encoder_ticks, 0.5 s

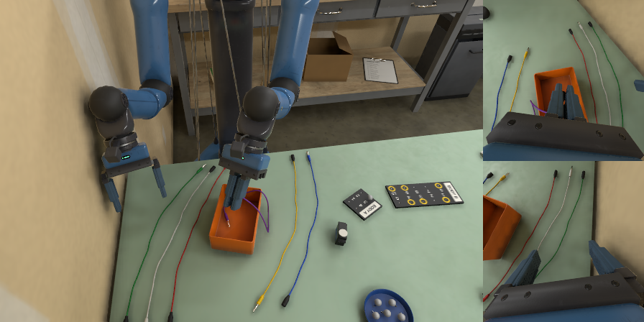R joints 3 18 110 14 -99 160, 609 -195 84, 49 20 -85, 38 -92 0, 94. L joints -17 22 104 5 -88 167, 636 20 104, 57 -27 -78, -51 -86 -6, 9. Torso joints 596. Camera 1038 45 682, -67 -1 -74, 0 100 -1
2087,2254,3300,2203,926,3864,94,1850,2302,3233,2108,1049,3951,9,596

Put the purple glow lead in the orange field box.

2087,2254,3300,2203,926,3864,94,1854,2351,3314,2134,984,3946,0,596
